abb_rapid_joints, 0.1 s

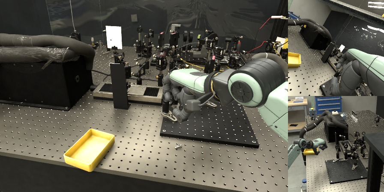R joints -50 -7 120 -13 -53 18, 433 390 132, 30 30 -91, 75 51 42, 19, tips 22 28 129, 23 79 131, 8 53 90, -14 48 80. Torso joints 781. Camera -72 367 438, 86 17 -48, 20 -98 0
MoveAbsJ [-49.9,-7.0,120.4,-12.6,-52.6,18.1], vmax, fine, tool0;
g_MoveTo 18.6;
Set_thumb [22.0,27.9,129.2];
Set_index [23.2,78.6,130.8];
Set_middle [7.8,52.6,89.7];
Set_ring [-13.7,48.3,80.0];
Set_torso [780.9];

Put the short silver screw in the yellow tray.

MoveAbsJ [-48.9,-6.2,119.1,-9.6,-58.7,10.6], vmax, fine, tool0;
g_MoveTo 12.4;
Set_thumb [22.0,32.5,129.3];
Set_index [23.3,75.6,130.9];
Set_ring [-13.8,48.3,80.0];
